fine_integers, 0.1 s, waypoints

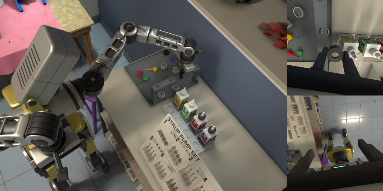R 340 -25 586, 0 0 -100, 0 -100 0, 110. L 151 688 213, 3 0 -100, 95 -32 3, 37. Base. Camera 642 -20 1302, -40 36 -84, 62 78 4
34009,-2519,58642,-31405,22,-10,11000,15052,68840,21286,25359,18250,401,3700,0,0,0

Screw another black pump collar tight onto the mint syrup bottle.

34037,-2509,58642,-31398,20,-6,11000,25400,65285,23063,17582,25959,180,2702,1,-3,4
